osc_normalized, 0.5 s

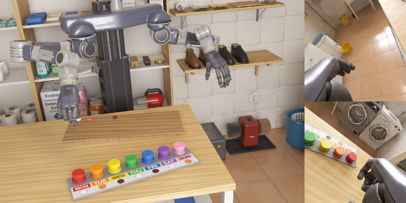R 534 -403 133, 0 0 -100, 92 -39 0, 30, tips 16 16 107, 16 78 108, 6 44 74, -10 41 66, -21 39 59. L 463 278 113, 0 0 -100, -100 1 0, 96, tips 15 12 123, 21 -106 124, 4 -106 125, -13 -107 122, -28 -104 102. Base. Camera 1666 -649 691, -82 41 -40, 47 88 -7

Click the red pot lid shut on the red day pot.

done
